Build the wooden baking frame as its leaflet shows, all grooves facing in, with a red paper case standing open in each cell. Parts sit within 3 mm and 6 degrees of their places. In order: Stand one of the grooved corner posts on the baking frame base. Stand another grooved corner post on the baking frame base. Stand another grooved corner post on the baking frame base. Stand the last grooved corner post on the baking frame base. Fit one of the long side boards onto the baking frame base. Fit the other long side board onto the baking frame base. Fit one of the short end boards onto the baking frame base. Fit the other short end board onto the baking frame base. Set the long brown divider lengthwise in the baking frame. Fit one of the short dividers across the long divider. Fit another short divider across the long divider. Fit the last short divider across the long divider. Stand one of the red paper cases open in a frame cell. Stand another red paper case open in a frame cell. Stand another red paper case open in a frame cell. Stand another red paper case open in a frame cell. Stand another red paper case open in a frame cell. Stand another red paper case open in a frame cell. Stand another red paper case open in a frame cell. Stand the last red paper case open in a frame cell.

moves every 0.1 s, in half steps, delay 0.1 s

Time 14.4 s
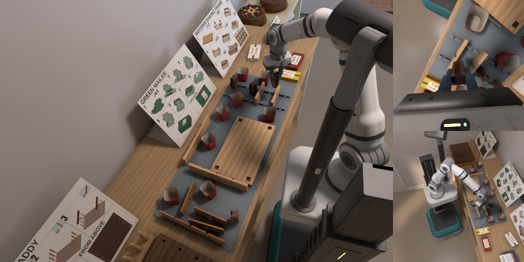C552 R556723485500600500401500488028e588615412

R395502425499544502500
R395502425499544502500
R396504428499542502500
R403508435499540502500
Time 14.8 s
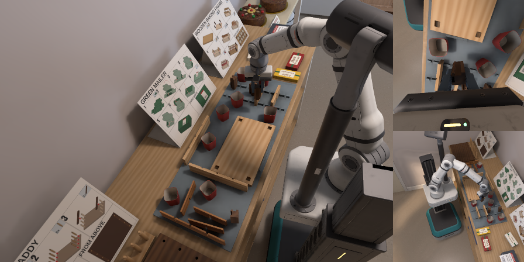C552 R533723468500600500402500521028e580614405

R415516442499536502500
R442530460500524500500
R470542479500512500500
R490550494
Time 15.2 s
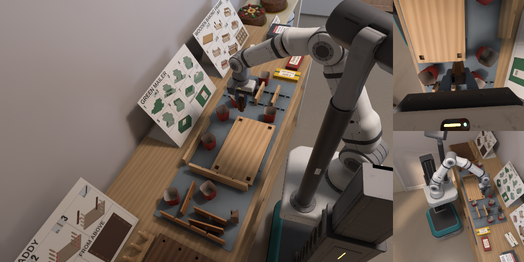C552 R516727456500600500410500544028e571616402

R498548499
R500530500
R500510500
hold
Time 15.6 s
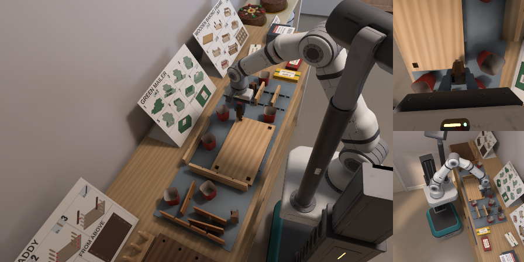C552 R514736455500600500411500546028e567619405

hold
R500508497
R501514496
R501516496
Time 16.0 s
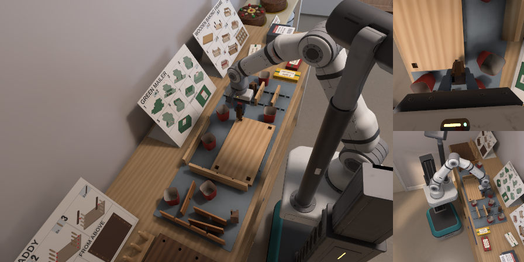C552 R514737455500600500411500546028e567619405

R501514498
R500514500
R500514500
R500516500
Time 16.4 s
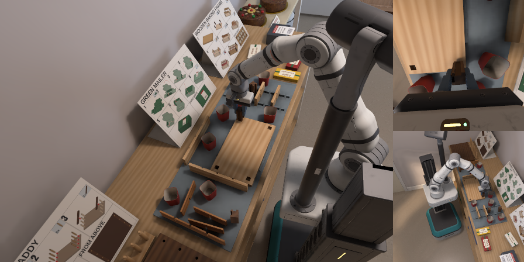C552 R514740454500600500411500546028e566620406

R500516500
R500510500
hold
hold
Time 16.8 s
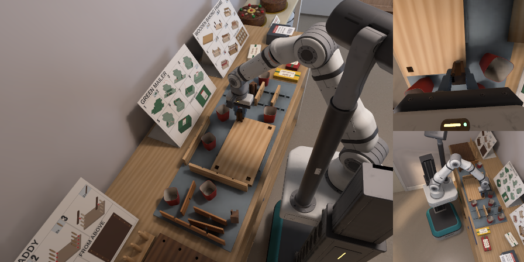C552 R514743454500600500411500546028e565621408

R500502500500500500510
R500502500500500500509
hold
hold
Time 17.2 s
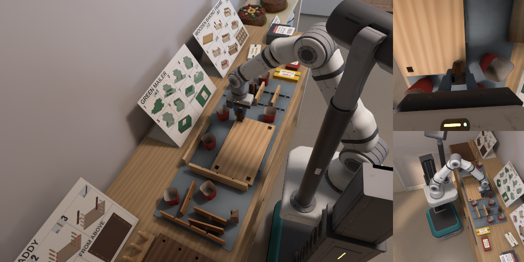C552 R514743454500600500411500546029e565621408

hold
hold
R500486500
R500462500
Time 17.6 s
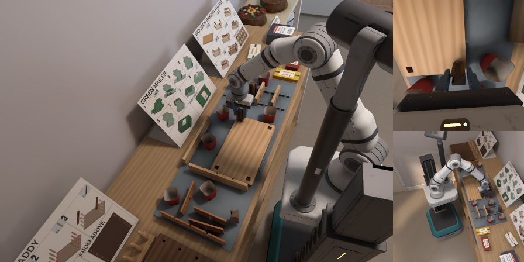C552 R514744454500600500411500546037e565621408

R500444500
R500438506
R499448528500504500500
R498466564500508500500
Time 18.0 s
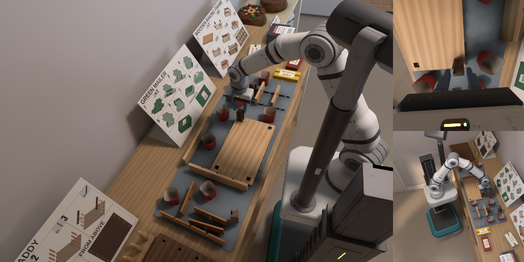C552 R514733455500600500411500546037e568618404

R496488597500510500504
R494502617500512500500
R495508625500514500500
R495512628500514500500
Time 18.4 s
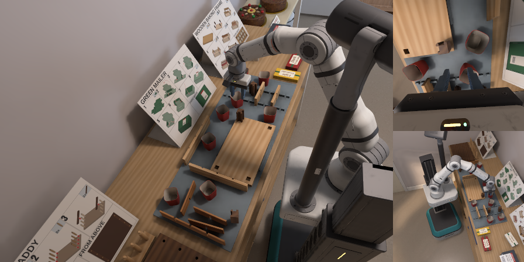C552 R513729474500600500415500552041e567623413

R495512628502514501500
R495512628502514501500
R497510611502512501500
R497510582503510500500
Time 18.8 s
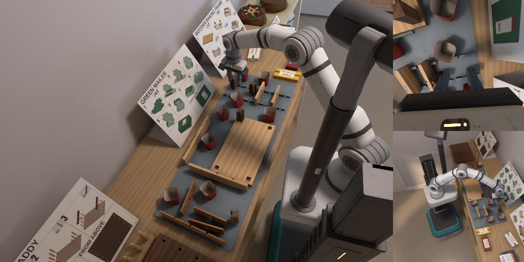C552 R512731502499600499421500561041e563639431

R498504548
R499500520
R499500504500500500500
hold
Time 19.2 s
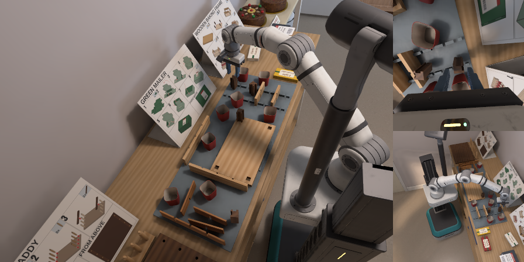C552 R512733514499600500424499565041e561649438

hold
R498514499
R500530497500498500500
R500540500
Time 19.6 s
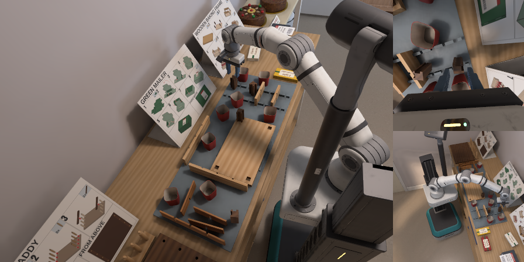C552 R511734514499600500424499565041e561649439

R500538500
R500536500
R500532500
R500518500
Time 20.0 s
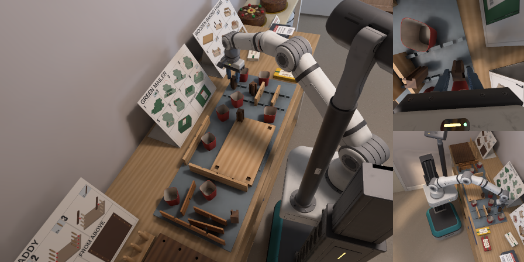C552 R512742514499600500423500564041e560652440

hold
hold
R500500500500500500475
hold
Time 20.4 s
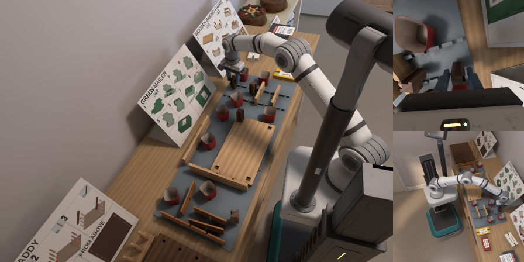C552 R512745514499600500423500564041e560653441

hold
hold
hold
hold
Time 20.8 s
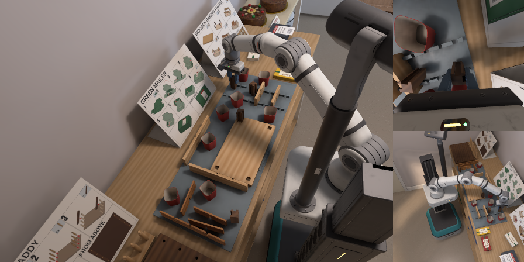C552 R511745514499600500423500564028e560653441

hold
hold
R501476498
R501448498
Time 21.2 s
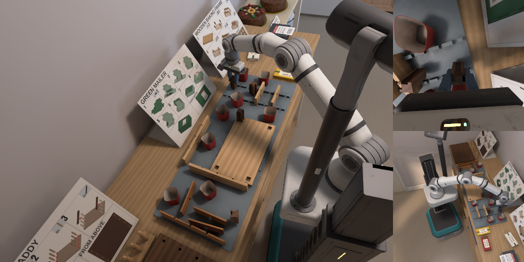C552 R511745514499600500423500564028e560653441

R501422498
R500414497
R504426490500498500500
R512446474
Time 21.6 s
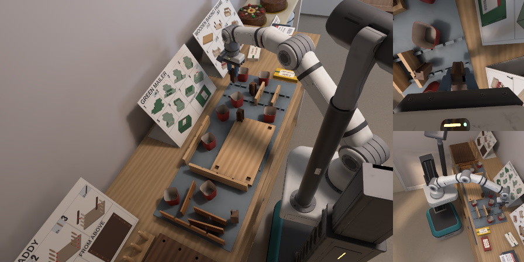C552 R512730513499600500423499564028e562648438

R526464443500496500500
R539478412500492500500
R549488392500492500500
R551498386500492500500
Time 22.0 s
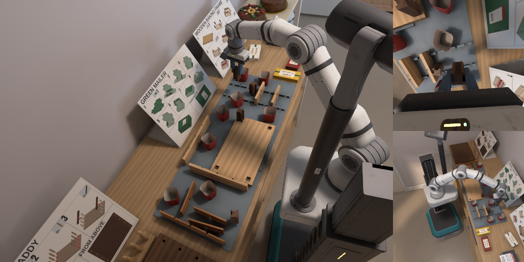C552 R517722502499600500421499561028e567634428

R550502384498490499500
R551502383498490499500
R551502383498490499500
R553502384497490500500
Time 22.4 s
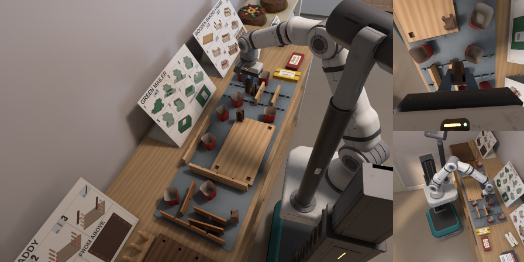C552 R528722477499600501417499556028e576617410

R553502384497492500500
R551502386500492500500
R546508395500492500500
R539518412498492499500
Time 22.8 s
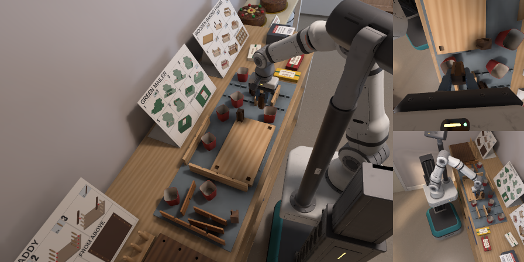C552 R540722452499600501413498550028e587608392

R524536444
R511548475
R502554494
R500550500
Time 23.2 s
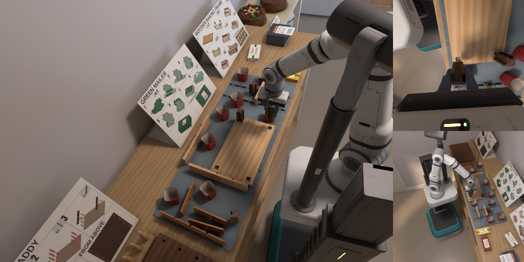C552 R546729438499600500412499547028e590606387

R500530500
R500510500
hold
R500500500500498500500
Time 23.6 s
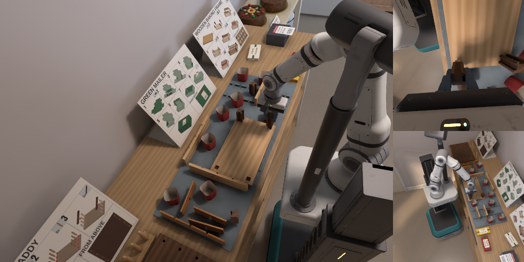C552 R546736438499600500412499547028e586608391

R500500500
hold
hold
R500508500
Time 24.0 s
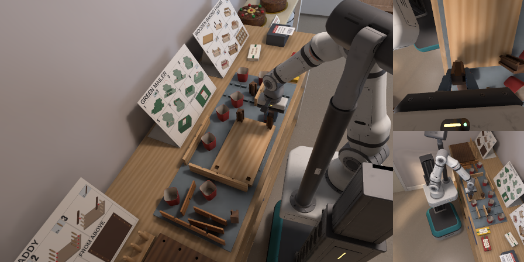C552 R546737438499600500411499546028e586608391

R500518500
R500520500
R500518500
R501518498
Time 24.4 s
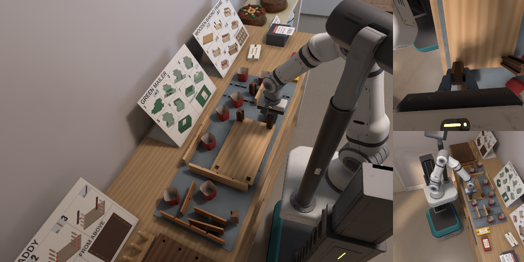C552 R546740438499600500411499546028e585609393

R500522500
R500514500
hold
hold
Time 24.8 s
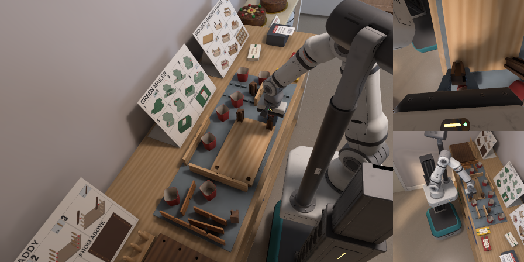C552 R546743438499600500411499546028e583610396

R500500500 B500500500
hold
hold
hold
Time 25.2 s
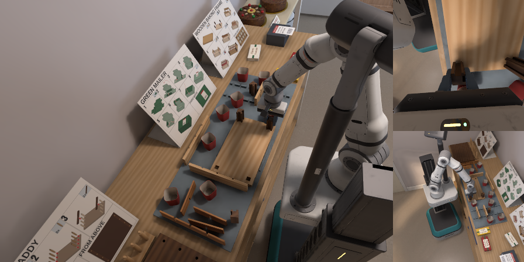C552 R546743438499600500411499546028e583610396

R500500500500500500510
R500500500500500500509
hold
hold
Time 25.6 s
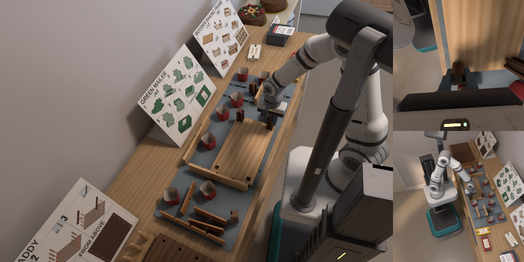C552 R546743438499600500411499546032e583610396

R500492500
R500474500
R500456500
R500446500
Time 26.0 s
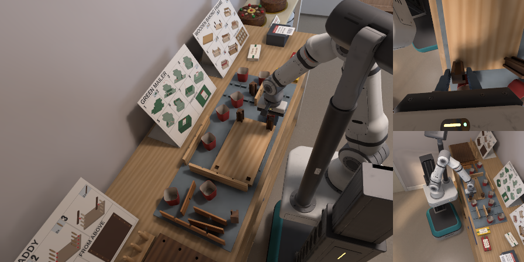C552 R546741438499600500411499546037e584609394

R498446511500494500500
R494458532500482500500
R490476557500468500504
R484492586500454500500
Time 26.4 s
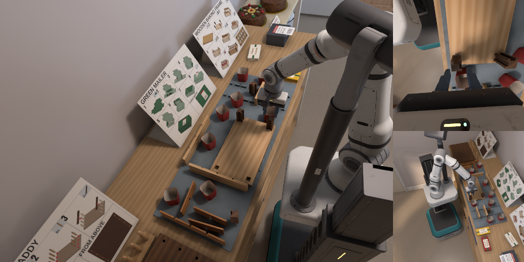C552 R545730441499600500409499541037e589607389

R481502605500442500500
R480508612500438500500
R480510615501436498500
R480510615503436500500
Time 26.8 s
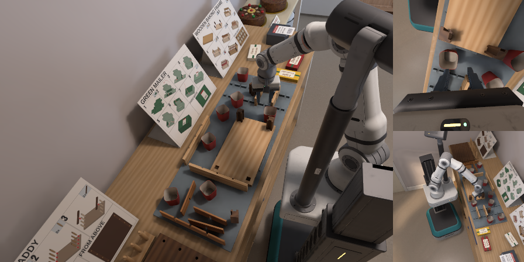C552 R541729462499600499400499501041e583612403

R480510612502438501500
R481510608502440501500
R483510596503446500500
R487508573503458500500
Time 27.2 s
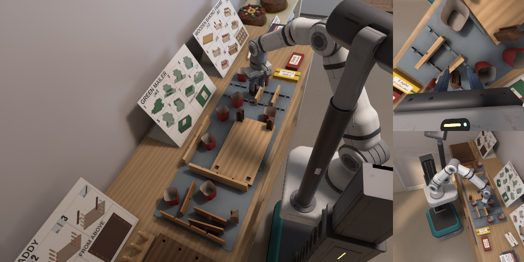C552 R537732487499600499410499456041e577622419

R492504546500472500500
R496500520
hold
R500498500503500500500
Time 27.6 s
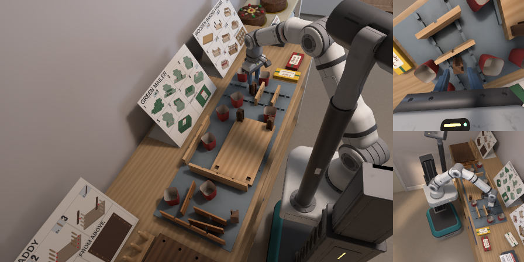C552 R535733498499600499422499437041e575629427

hold
hold
R498516499
R500530500
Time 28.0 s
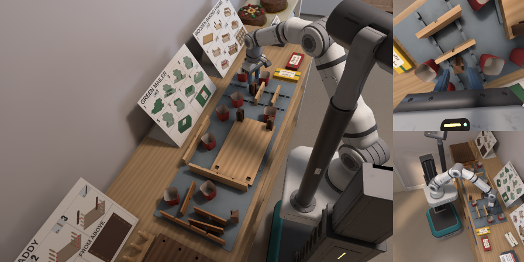C552 R535733498499600500422500437041e575629427

R500538500
R500538500
R500536500
R500530500
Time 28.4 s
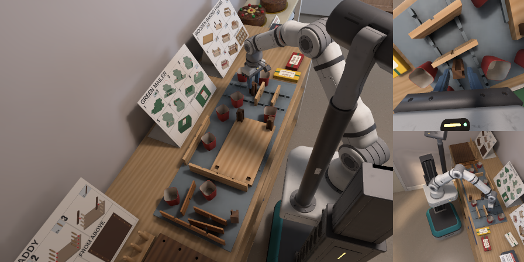C552 R535740498499600500422500437041e573631429

R500516500
hold
hold
R500500500500500500475
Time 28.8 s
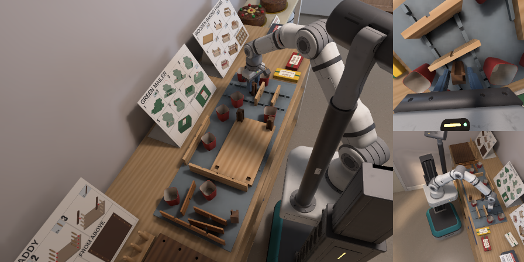C552 R535744498499600500422500437041e573633431

hold
hold
hold
hold
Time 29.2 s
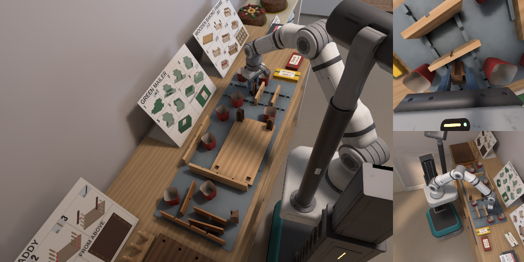C552 R535744498499600500422500437028e573633431

hold
hold
hold
R500478500
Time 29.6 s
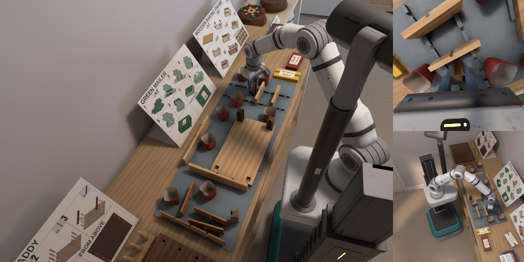C552 R535744498499600500422500437028e573633431

R500452500
R501428498
R500416497
R500426494500498500500
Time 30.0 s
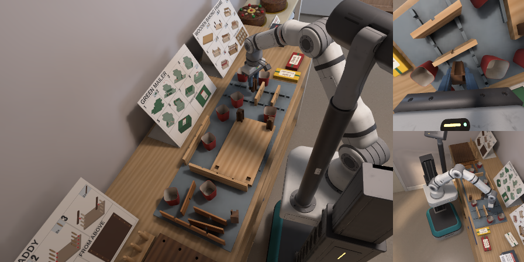C552 R535735498499600501422500437028e574629427

R497444485500492500500
R493466457500480500500
R489480427500466500500
R486496400498454499500
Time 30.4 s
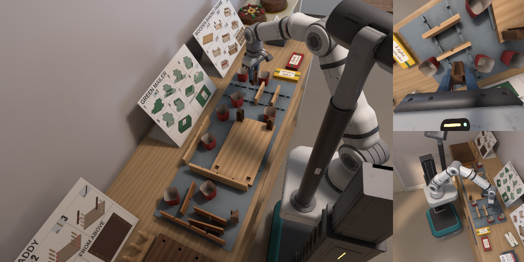C552 R534723494499600501427500431028e577623420

R480508385498448499500
R475514383500446500500
R472514383499444502500
R469516383497442500500
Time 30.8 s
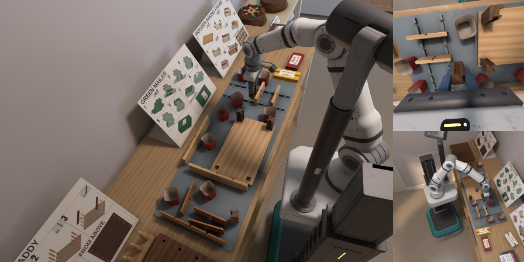C552 R530724470499600501457501410028e578615407

R463516386498442499500
R456516388500442500500
R451514389499442502500
R444516393499442502500
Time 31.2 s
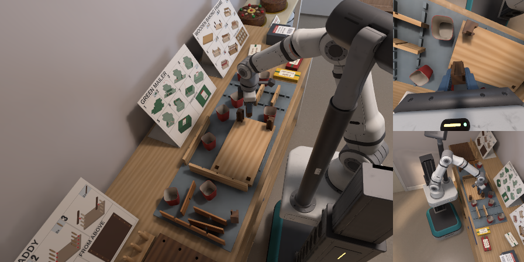C552 R522727445500600501500501400028e577611395

R437516398499444502500
R433516400500444500500
R428516403500442500500
R422516406499442502500
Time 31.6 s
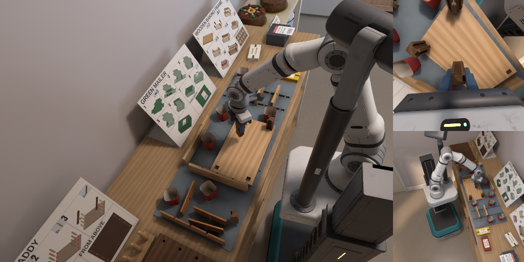C552 R510731422499600501542501409028e572611387

R418516411497444500500
R419514414499446502500
R422514419499450502500
R436510437499460502500
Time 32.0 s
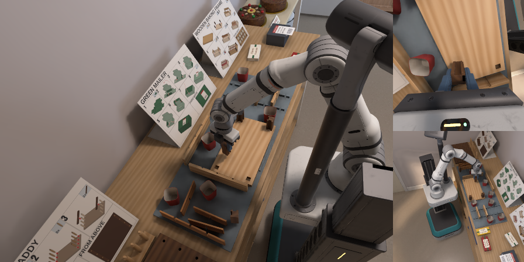C552 R493734402499600500576501435028e561615382

R454508458499472502500
R477504480499486502500
hold
R499500502500500500500
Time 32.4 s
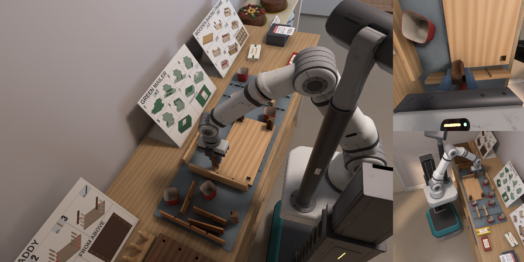C552 R483736392499600500589501454028e554618378

hold
hold
R500506500
R499514502
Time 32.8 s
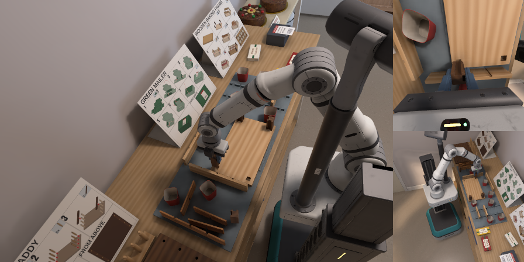C552 R483736392499600500589501454028e554618378

R499518502
R499514502
R502512501
R502514501
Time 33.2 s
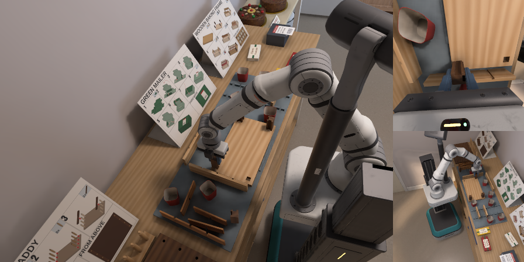C552 R483739392499600500589501454028e552619379

R499518502
R500516500
R500510500
hold
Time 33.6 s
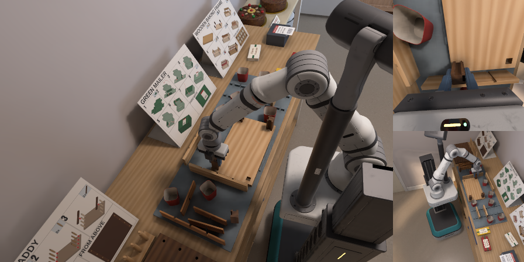C552 R483743392499600500589501454028e551621379

hold
R500500500
hold
hold
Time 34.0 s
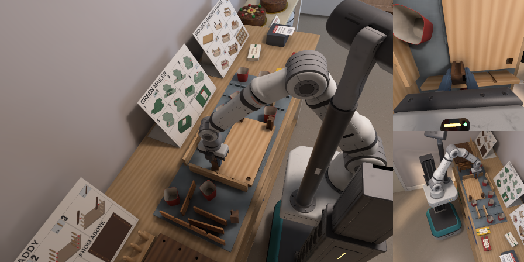C552 R483743392499600500589501454028e550621379

hold
R500500500500500500510
R500500500500500500509
hold
